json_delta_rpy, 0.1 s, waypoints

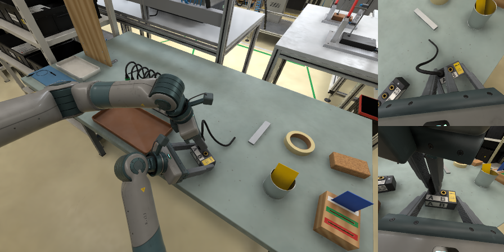R 683 46 23, 85 -24 -47, -28 -96 -1, 90. L 705 68 59, 36 -23 -91, -54 -84 0, 21. Camera 386 -150 580, 49 44 -75, 70 -71 4

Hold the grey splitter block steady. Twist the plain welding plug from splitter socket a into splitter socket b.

{"right": {"position": {"x": 0.2, "y": 0.0, "z": -1.4}, "rotation": {"roll": -0.2, "pitch": 0.2, "yaw": 0.1}, "grip": 0.62}, "left": {"position": {"x": 0.2, "y": 0.7, "z": 1.7}, "rotation": {"roll": 0.0, "pitch": 0.1, "yaw": 17.6}, "grip": 0.00}}
